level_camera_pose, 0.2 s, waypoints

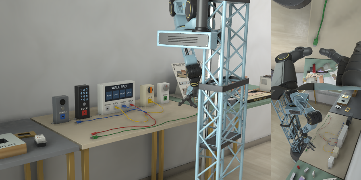R 413 586 2358, 20 93 32, -75 -7 66, 20, tips 0 -23 158, 30 125 157, 0 21 160, -30 125 157. Base. Camera 638, 0 20 98, 100 -1 0
R603647840520593532425493566020t500500500i500500500m500500500r500500500 B500500500

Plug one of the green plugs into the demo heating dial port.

R603648840520593532425493566027t500496500m500504500
